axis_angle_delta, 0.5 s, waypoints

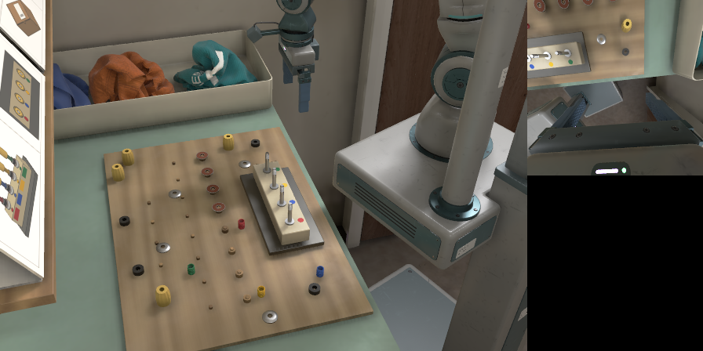R 344 178 164, -1 -2 -100, 92 -38 0, 110. Base. Camera -543 916 867, 63 -46 -63, -59 -81 0

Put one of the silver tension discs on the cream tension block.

position: -0.7 1.0 -0.3; rotation: 0.85 0.28 0.46 0.7
base: 0.0 0.0 0.0
